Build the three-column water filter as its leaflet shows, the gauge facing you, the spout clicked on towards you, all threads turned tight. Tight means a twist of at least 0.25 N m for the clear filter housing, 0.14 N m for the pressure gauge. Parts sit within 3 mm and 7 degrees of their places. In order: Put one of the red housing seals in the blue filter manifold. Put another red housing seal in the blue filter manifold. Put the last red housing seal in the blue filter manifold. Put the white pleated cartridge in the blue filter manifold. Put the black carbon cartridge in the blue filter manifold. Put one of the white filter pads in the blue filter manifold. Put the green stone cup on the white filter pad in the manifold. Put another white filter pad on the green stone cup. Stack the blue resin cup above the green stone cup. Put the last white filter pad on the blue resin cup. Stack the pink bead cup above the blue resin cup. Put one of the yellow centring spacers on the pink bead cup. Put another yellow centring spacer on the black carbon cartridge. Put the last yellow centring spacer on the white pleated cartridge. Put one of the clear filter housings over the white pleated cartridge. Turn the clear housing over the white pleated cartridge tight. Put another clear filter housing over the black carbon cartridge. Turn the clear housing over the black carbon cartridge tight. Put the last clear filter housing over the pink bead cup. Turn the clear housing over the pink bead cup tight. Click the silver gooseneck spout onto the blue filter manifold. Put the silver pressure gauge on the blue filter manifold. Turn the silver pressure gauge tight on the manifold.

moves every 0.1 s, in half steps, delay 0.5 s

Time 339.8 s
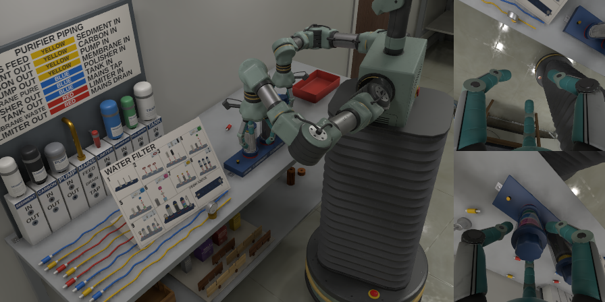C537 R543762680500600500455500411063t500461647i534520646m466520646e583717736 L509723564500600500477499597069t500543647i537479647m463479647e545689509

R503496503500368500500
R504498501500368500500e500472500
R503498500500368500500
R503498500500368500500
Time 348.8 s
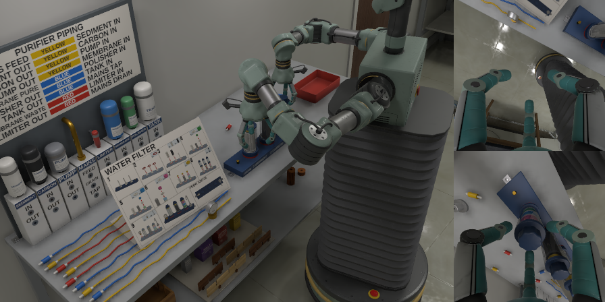C537 R542754680500600500469500405066t500459646i536520647m465521646e583708737 L509723564500600500477499597069t500543647i537479647m463479647e545689509

R486496623
R484500622
R484502622
R484502622
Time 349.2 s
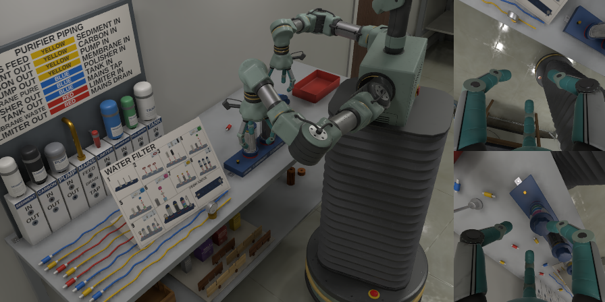C537 R541746690500600500469500405066t500459646i536520647m465521646e586702740 L509723564500600501477499597069t500543647i537479647m463479647e545689509

R486502623
R487506616
R489512604
R491518580
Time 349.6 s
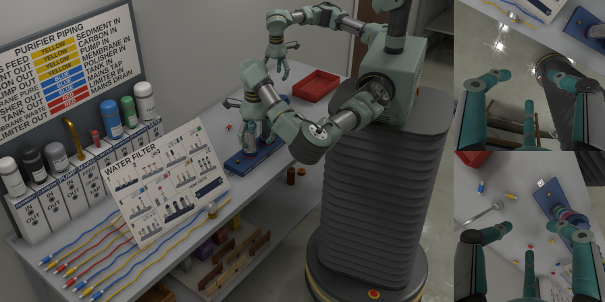C537 R538745711501600500469500405066t500459646i536520647m465521646e595699748 L509723565500600500477499597069t500543647i537479647m463479647e545689509

R495520554
R500516527
hold
hold
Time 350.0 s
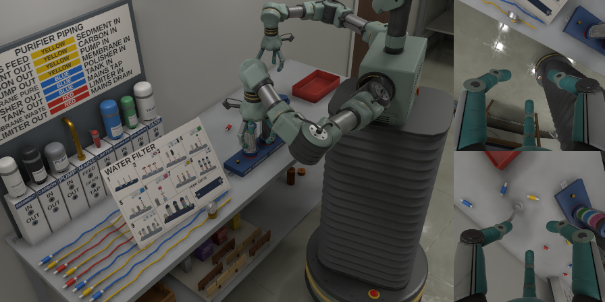C537 R534747735501600499469500405066t500459646i536520647m465521646e602697753 L509723565500600500477499597069t500543647i537479647m463479647e545689508

hold
hold
hold
hold
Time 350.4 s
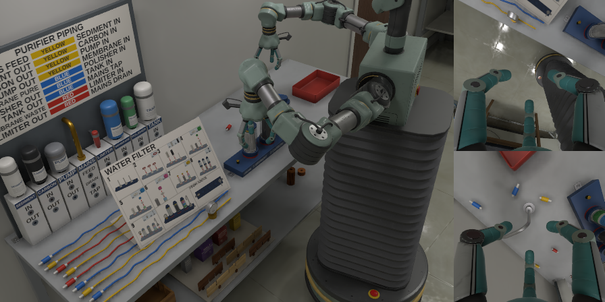C537 R533750742501600500469500405066t500459646i536520647m465521646e603698753 L509723565500600500477499597069t500543647i537479647m463479647e545689508

R500514500502502501500t500505500i495497500m505497500
R500534500t500512500i489494500m510494500
R500562500499502502500m510494500
R503580500499502502500t500511500i490494500m510494500
R504586501t500505499i493496498m507496498
R504580501t500502500i497498500m502498500
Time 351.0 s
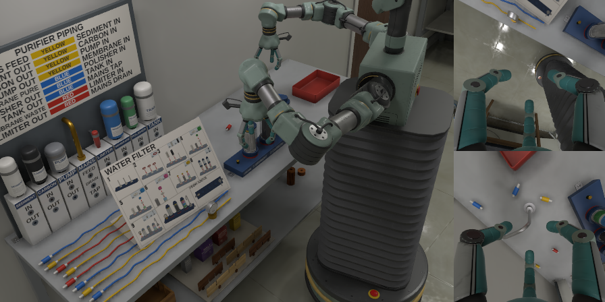C537 R533750743500600500469500405066t500459646i535520647m465521646e603699754 L509723565500600500477499597069t500543647i537479647m463479647e545689508

R504560501t500504499i494497498m505496498
R503542500t500512496i485492493m514491494
R503520500t500502499i497498499m503499499
Rt500508497i490494496m510495496
